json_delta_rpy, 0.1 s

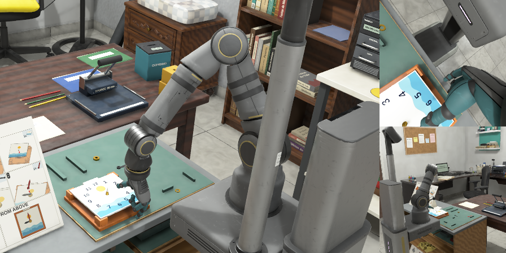R 307 213 69, 63 9 -77, -77 -10 -63, 58, tips 13 -9 103, 13 87 104, 5 37 62. Base. Camera -593 960 974, 60 -63 -49, -68 -73 10

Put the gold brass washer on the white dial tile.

{"arm": {"position": {"x": 0.7, "y": -21.0, "z": 1.1}, "rotation": {"roll": -0.3, "pitch": 3.4, "yaw": -4.0}, "grip": 0.47, "thumb": {"thumb_x": 0.1, "thumb_y": 4.4, "thumb_z": -5.7}, "index": {"index_x": 1.0, "index_y": -5.8, "index_z": -7.6}}}
